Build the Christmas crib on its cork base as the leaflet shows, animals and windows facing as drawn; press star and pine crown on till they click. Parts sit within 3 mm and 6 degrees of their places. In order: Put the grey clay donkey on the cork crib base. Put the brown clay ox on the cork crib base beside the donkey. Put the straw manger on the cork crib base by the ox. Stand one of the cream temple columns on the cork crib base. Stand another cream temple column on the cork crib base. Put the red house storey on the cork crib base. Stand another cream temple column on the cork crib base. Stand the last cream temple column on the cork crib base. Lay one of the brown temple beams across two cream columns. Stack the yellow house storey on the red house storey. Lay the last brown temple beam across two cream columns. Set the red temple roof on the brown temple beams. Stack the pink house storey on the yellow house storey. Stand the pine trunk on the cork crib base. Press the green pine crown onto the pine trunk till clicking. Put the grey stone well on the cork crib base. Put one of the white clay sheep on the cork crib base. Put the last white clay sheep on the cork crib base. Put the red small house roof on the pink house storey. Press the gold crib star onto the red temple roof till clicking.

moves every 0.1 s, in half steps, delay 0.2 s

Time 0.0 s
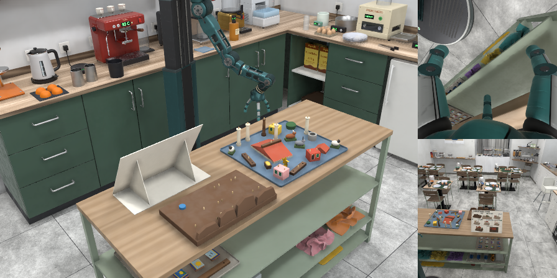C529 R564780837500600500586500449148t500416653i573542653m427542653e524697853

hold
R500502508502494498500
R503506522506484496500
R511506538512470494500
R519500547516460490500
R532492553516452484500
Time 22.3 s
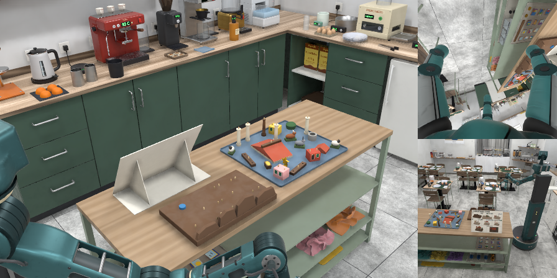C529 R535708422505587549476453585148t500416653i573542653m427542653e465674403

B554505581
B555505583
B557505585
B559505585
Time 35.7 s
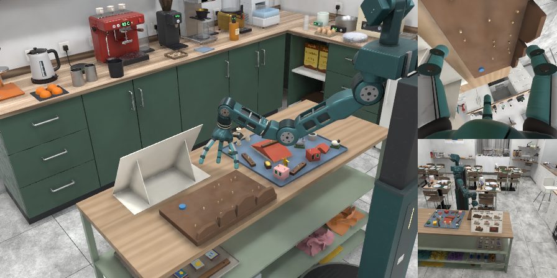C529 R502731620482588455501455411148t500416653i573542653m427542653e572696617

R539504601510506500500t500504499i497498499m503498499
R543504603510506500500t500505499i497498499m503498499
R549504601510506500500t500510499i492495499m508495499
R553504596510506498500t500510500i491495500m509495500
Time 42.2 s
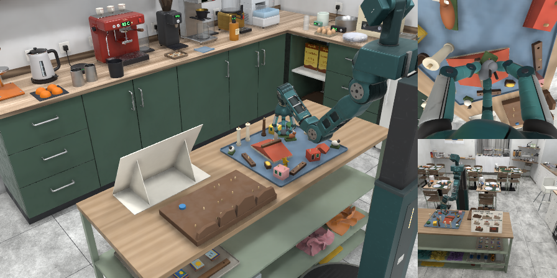C529 R581745709500599489487489401030t500478652i521512652m480512652e613713647

R400490443500482500500
R402490437500484500500i495496498m504497499
R406492433500484500500i495496498m504497499
R410494429500482500500i495496498m504497499
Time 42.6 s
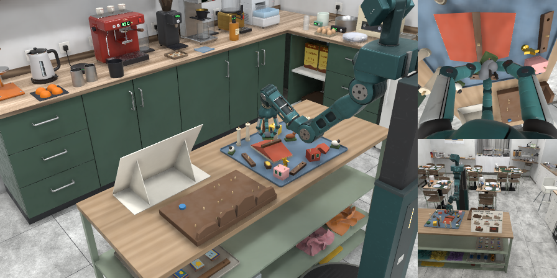C529 R560742698502599489500489401030t500478652i521512652m480512652e602710644

R414496425500482500500i495496498m504497498
R418494420500484502500i496495498m504496498
R421496416500484502500i496495498m504496498
R425498412500484500500i496495498m504496498
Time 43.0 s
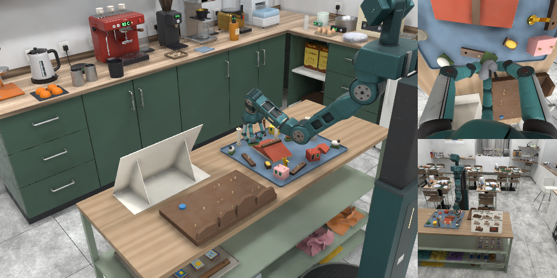C529 R541741683504599490512490401030t500478652i521512652m480512652e592708637

R429498408500484500500i496495498m504496498
R433498406500484500500i496495498m503496498
R439500402498484500500i496495498m503496498
R445500400498484500500i496495498m503496498
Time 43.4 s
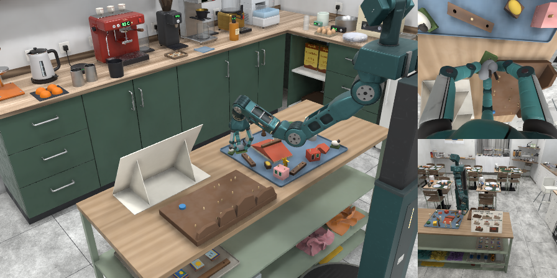C529 R525740664505599491524490403030t500478652i521512652m480511652e584705629

R449500397500484500500i496495498m503496498
R453502395500484500500i496495498m503496499
R457502393500484502500i496495498m503496499
R463502391500484502500t500506498i496495498m503496499
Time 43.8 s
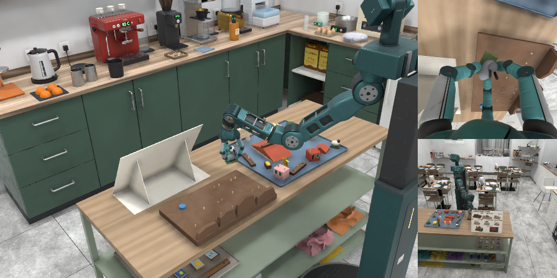C529 R514741643507599491535490407030t500478652i521512652m480512652e578703619

R469504389500484500500i496495498m503496498
R475506387500486500500i496495498m503496498
R479506387500486500500i496495498m503496498
R483510386500484500500i496495498m503496498
